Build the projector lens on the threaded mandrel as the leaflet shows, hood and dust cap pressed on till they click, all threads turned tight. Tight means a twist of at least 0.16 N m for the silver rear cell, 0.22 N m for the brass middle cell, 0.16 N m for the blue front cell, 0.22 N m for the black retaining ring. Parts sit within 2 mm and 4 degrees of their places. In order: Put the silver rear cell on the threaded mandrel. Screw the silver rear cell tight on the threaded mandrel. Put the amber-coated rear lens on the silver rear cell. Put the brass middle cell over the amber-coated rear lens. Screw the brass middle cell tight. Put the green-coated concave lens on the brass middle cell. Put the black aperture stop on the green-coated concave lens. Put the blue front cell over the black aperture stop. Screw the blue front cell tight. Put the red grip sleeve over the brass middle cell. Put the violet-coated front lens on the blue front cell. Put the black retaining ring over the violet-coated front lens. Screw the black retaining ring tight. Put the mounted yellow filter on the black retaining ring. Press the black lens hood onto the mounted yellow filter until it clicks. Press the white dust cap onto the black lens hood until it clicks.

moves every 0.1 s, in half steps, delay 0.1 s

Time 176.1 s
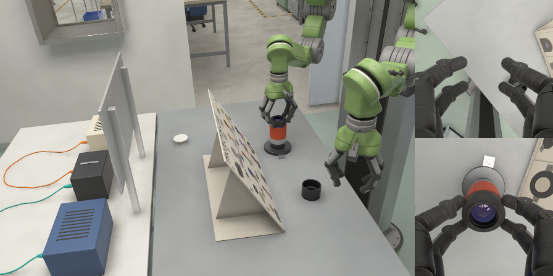C532 R548664534500600500405500469044t519470646i518530647m482530646r482469647e587626596 L574645420500600501412500547042t518529647i518471647m482471646r482529647e619600480

Rt500494500i500506500m500506500r500494500
hold
R502500502500492500500
R502500502500452500500r500499500
R502500502498408500500
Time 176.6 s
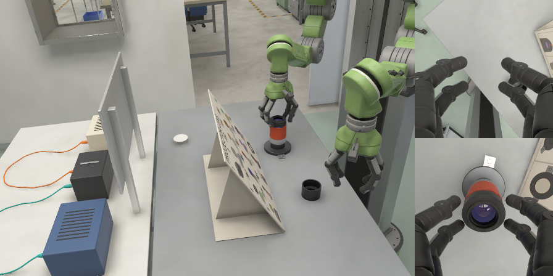C532 R548664534500600500407500463056t519464646i518536646m482536646r482464647e587625596 L574645420500600501412500547042t518529647i518471647m482471646r482529647e619600480

R500500502498386500500
R500500502500382500500
R502500502500382500500
R502500502500382500500t499500500
R502500502500382502500
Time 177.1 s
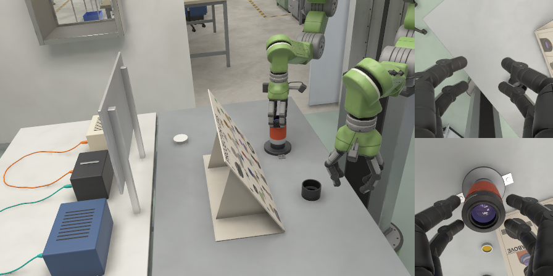C532 R548664534500600500485500401056t519464646i518536646m482536646r482464647e588621597 L574645420500600501412500547042t518529647i518471647m482471646r482529647e619600480

R502498502500382502500
R502498502500382500500
R500500502500382500500
R502500502500382500500
R502498502500382502500
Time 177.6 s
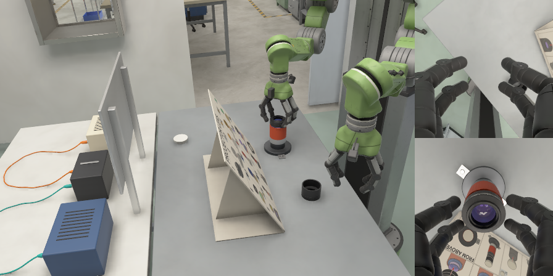C532 R548664533500600500580500441056t518464646i518536646m482536646r482464647e589617598 L574645420500600501412500547042t518529647i518471647m482471646r482529647e619600480

R502498502500384502500
R500500502500384500500
R500500502500382500500e498494498
R502498502500382500500e500502500
R502498502500382500500e500504500
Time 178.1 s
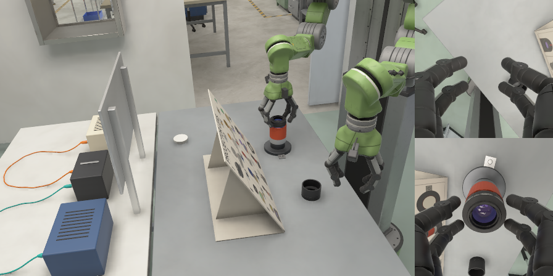C532 R548664534500600500590500543056t518464646i518536646m482536646r482464647e589613598 L574645420500600501412500547042t518529647i518471647m482471646r482529647e619600480

R500498502500382502500e500500500
R500500502500382502500e500500500
R502498502500382500500e500500500
R502500502500382500500e500500498
R502500502500382500500e500502498
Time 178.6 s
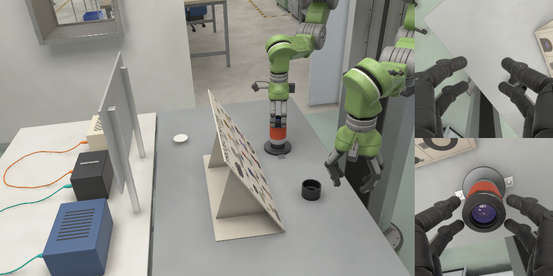C532 R548664534500600500504500600056t518464646i518536646m482536646r482464647e589613598 L574645420500600501412500547042t518529647i518471647m482471646r482529647e619600480

R502500502500382500500e500502500
R500498502500382500500t500503500i500497500m500497500r500503500e500500500
R500498502500382500500t500505500i500495500m500495500r500505500e500500498
R502498502500388500500r500505500
R502500502500418500500t500505500i500495500m500495500r500505500
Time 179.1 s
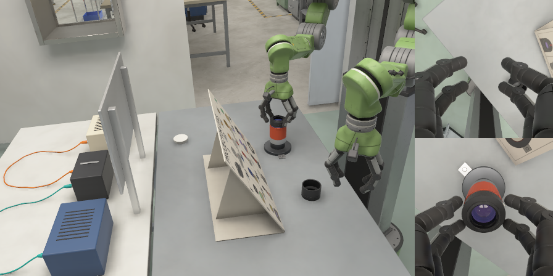C532 R548664534500600500414500550050t518467646i518533647m482533647r482467647e589613598 L574645420500600501412500547042t518529647i518471647m482471646r482529647e619600480

R502500502498450500500t500505500i500495500m500495500r500505500
R502500502498478500500t500505500i500495500m500495500r500505500
Rt500499500i500499500m500501500r500502500
R500498502500500500500t500504499i500494499m500494499r500507499
Rt500509498i500487497m500487497r500513497
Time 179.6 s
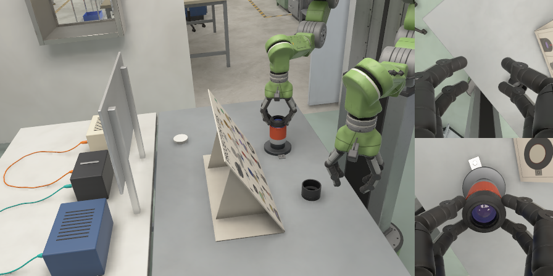C532 R548664534500600499402500520044t518470647i518530647m482530647r482471647e589611599 L574645420500600501412500547042t518529647i518471647m482471646r482529647e619600480

Rt500513497i500482495m500482495r500518495
R502498502500508500500
R502498502500546500500
R502498500500588500500r500517495
R502498502500608500500
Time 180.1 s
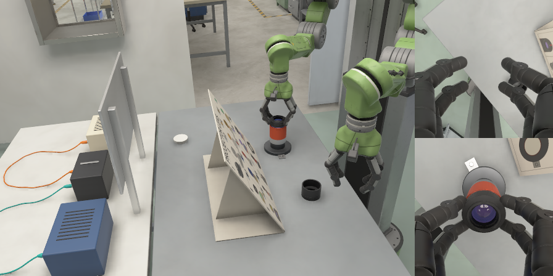C532 R548664534500600500409500541040t518472647i518528646m482528646r482472647e589612599 L574645420500600501412500547042t518529647i518471647m482471646r482529647e619600480

R502498502500612500500
R500498502500614500500
R500498502500614500500
R502498502500614500500
R502498502500612500500
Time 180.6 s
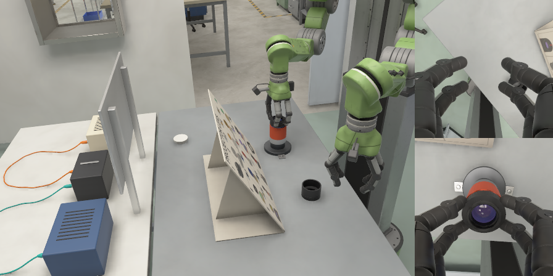C532 R548664534500600500490500599040t519472647i518528646m482528646r482472647e589618598 L574645420500600501412500547042t518529647i518471647m482471646r482529647e619600480

R500498502500612500500
R500498502500614500500
R502498502500614500500
R500498502500612500500
R500498502500614498500e497506495
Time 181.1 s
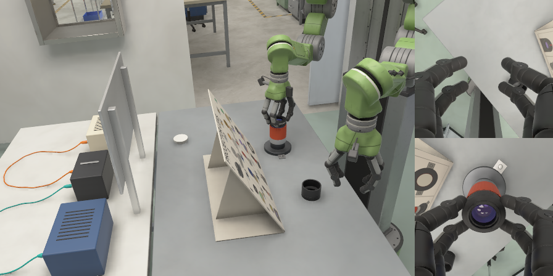C532 R548664534499600500581501559040t519472647i518528646m482528646r482472647e588623597 L574645420500600501412500547042t518529647i518471647m482471646r482529647e619600480

R500498502500614498500e498498498
R502498502500612500500e498498498
R502498502500612500500e500500500
R502498502498614500500e500498500
R502498502498614500500
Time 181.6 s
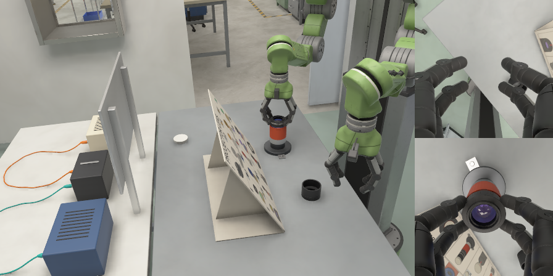C532 R548664534500600500592500460040t519472647i518528646m482528646r482472647e588624596 L574645420500600501412500547042t518529647i518471647m482471646r482529647e619600480

R502498502500614500500e498502498
R500496502500614498500e498494498 Le500500500
R500498502500612500500e498496498
R502498502500612500500e498502498
R502496502498614500500e500500500
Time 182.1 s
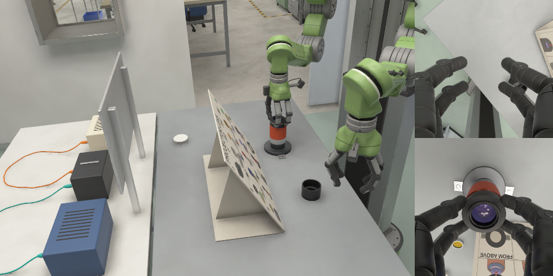C532 R548664534500600500512500401040t519472647i518528646m482528646r482472647e588624596 L574645420500600501412500547042t518529647i518471647m482471646r482529647e619600480

R500496502498614500500e500498500
R502496502500614500500e500496500 Le498502500
R502498502500614500500t500508498i500488497m500488497r500513497
R502498502500614500500t500503499i500496499m500496499r500504499
R500496502500606500500t500499500i500501500m500501500r500499500
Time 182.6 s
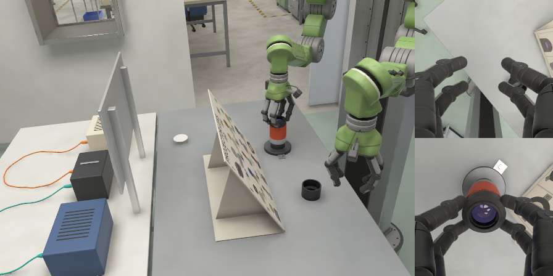C532 R548664534500600500420500440040t519472647i518528646m482528646r482472647e587625596 L574644420500600501412500547042t518529647i518471647m482471646r482529647e619600480

R502496502500566500500t500499500i500501500m500501500r500499500
R502498502500526502500t500498500i500502500m500501500r500499500
Rt500498500i500502500m500502500r500498500
Rt500495500i500506500m500505500r500494500
Rt500495500m500506500r500493500
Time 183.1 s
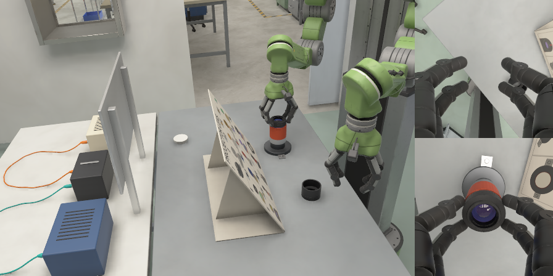C532 R548664534499600500403499477046t519468647i518531647m482531646r482469647e587627595 L574645420500600501412500547042t518529647i518471647m482471646r482529647e619600480

Rm500504500r500495500
R500500502498484500500
R500500502498442500500m500501500
R502500502500402500500
R502500502500384500500
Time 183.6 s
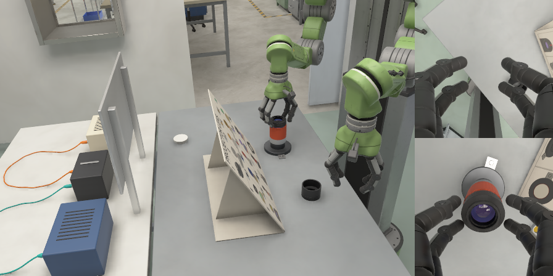C532 R548664533500600499413499451055t519464647i518536647m482536646r482464647e587627596 L574645420500600501412500547042t518529647i518471647m482471646r482529647e619600480

R502500502500382500500
R502500502500382500500
R502500502500382500500
R500498502500382500500
R500498502500382500500
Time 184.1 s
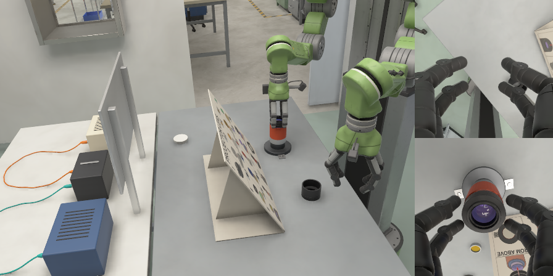C532 R548664534501600500503500400056t519464647i518536647m482536646r482464647e588622597 L574645420500600501412500547042t518529647i518471647m482471646r482529647e619600480

R502500502500382502500
R502500502498382502500
R502498502498382500500
R500498502500382500500
R500498500500382502500
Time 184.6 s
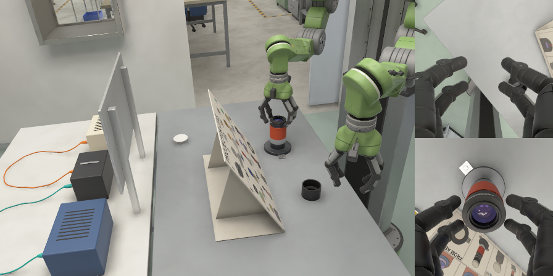C532 R548664534501600500590499457056t519464647i518536647m482536646r482464647e589618598 L574645420500600501412500547042t518529647i518471647m482471646r482529647e619600480

R502500500500382502500
R502500502500382500500
R502498502498382500500
R501498504498382500500e502498502
R502500502500382502500e500506500
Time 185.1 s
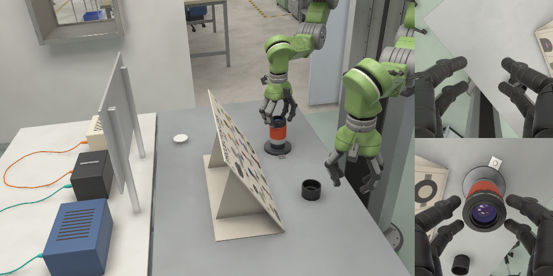C532 R548664533501600500580500560056t519464647i518536647m482536646r482464647e589613598 L574645420500600501412500547042t518529647i518471647m482471646r482529647e619600480

R500498502500382502500
R500498502500382500500e500496498
R502500502498382500500e498506498
R502500500498380500500
R502498502500382500500
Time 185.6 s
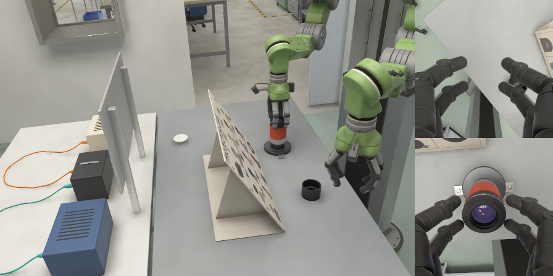C532 R548665533501600500484501599056t519464647i518536647m482536646r482464647e589613598 L574645420500600501412500547042t518529647i518471647m482471646r482529647e618601480

R502498502500382500500t500504500i500496500m500496500r500504500
R500498502498382502500t500505500i500495500m500495500r500505500
R502500502498392502500t500505500i500495500r500505500
R502500502500422500500t500505500i500495500m500495500r500506500
R502498502500456500500t500505500i500495500m500495500r500506500
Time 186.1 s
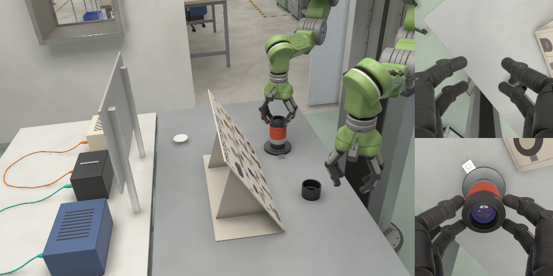C532 R548664533500600500407500537046t519469647i518531647m482532646r482468647e589609599 L574645420500600501412500547042t518529647i518471647m482471646r482529647e618601480

R500498502498482500500t500505500i500499500m500495500r500506500
Rt500502499i500497499m500498499r500503499
R500500502500500500500t500506498i500491498m500491498r500510497
Rt500510497i500484496m500485496r500516495
Rt499512497i500483496m500483496r500518495
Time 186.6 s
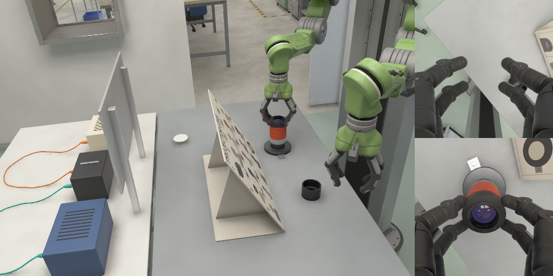C532 R548665533501600500403501525040t519472646i518529646m482529646r482471647e589608599 L574645420500600501412500547042t518529647i518471647m482471646r482529647e618601480

R500498502500514500500
R502498502500554500500i500485496
R502498502500590500500
R502498502500606500500
R502498502500608500500
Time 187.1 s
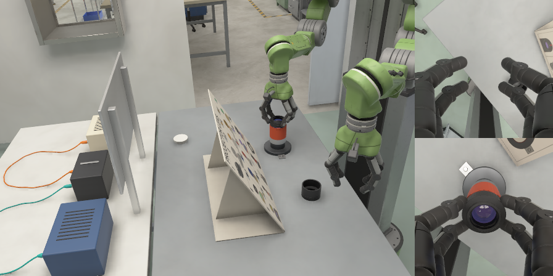C532 R548665533500600500424501565039t519473646i518528646m482528646r482472646e589610599 L574645420500600501412500547042t518529647i518471647m482471646r482529647e618601480

R502498502500608500500
R502498502500610500500
R502498502500608498500
R502498502500608498500
R502498502500608500500
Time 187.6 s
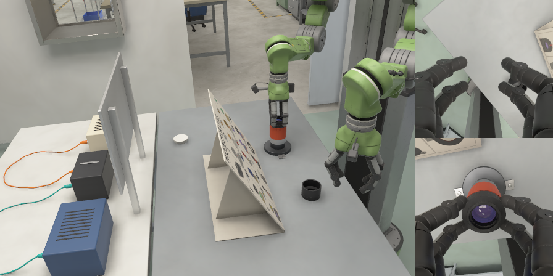C532 R548665534501600499513501599039t519473646i518528646m482528646r482472646e589615598 L574645420500600501412500547042t518529647i518471647m482471646r482529647e618601480

R502498502502608500500
R502498500500608498500
R502498500500610498500
R502498502500610500500
R502498500500608500500
